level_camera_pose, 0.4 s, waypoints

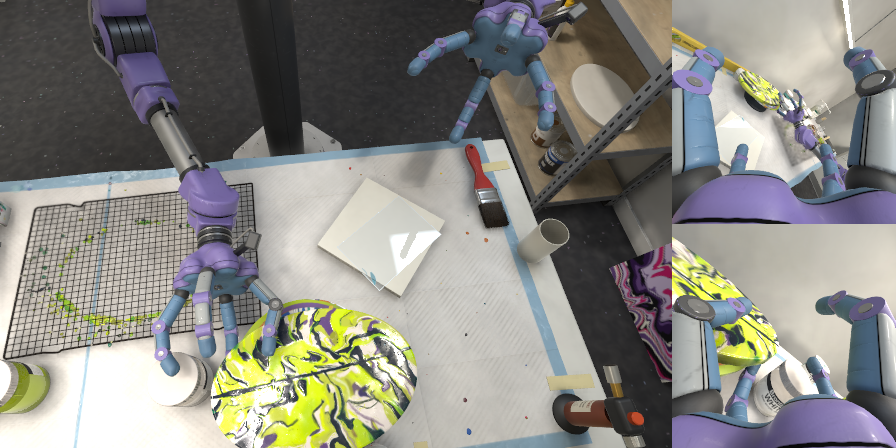R -161 619 79, 19 -6 -98, -98 0 -19, 122, tips 0 -71 179, 70 0 179, 0 70 179, -71 0 179. L 239 459 459, -47 3 -88, 2 -100 -5, 195, tips 0 110 179, 110 0 179, 0 -110 179, -110 0 179. Camera 1521, 2 90 44, 100 -2 0
R460655270519494402402500481122t500500500i500500500m500500500r500500500 L560615365453503412502400495195t500500500i500500500m500500500r500500500

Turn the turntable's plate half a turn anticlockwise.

R460655262521495402402500479122r503498500
